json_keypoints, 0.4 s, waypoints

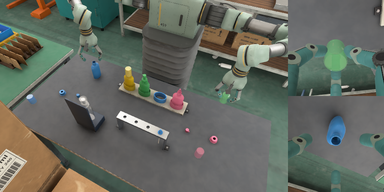R 385 -356 163, 0 0 -100, 0 -100 0, 82, tips 0 -49 146, 42 25 146, -43 24 146. L 357 389 188, 0 0 -100, 34 -94 0, 31, tips 0 23 146, 20 -12 146, -21 -12 146. Base. Camera 1012 274 861, -56 -26 -79, -44 90 1
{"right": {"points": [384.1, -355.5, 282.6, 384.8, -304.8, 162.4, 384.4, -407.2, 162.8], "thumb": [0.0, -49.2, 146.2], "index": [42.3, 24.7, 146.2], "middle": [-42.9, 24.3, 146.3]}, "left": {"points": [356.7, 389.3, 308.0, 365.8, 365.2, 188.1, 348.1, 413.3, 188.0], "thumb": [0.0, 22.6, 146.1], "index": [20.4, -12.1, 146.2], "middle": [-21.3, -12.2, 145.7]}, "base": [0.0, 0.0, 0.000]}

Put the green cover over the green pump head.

{"right": {"points": [383.8, -355.4, 283.0, 384.5, -304.3, 162.9, 384.2, -407.2, 163.2], "thumb": [0.0, -49.3, 146.2], "index": [42.8, 24.8, 146.0], "middle": [-43.3, 24.5, 146.3]}, "left": {"points": [368.5, 261.8, 331.8, 374.2, 244.8, 211.8, 361.7, 278.9, 211.9], "thumb": [0.0, 19.3, 145.1], "index": [16.1, -8.7, 144.3], "middle": [-17.4, -9.8, 144.7]}, "base": [0.0, 0.3, 0.001]}
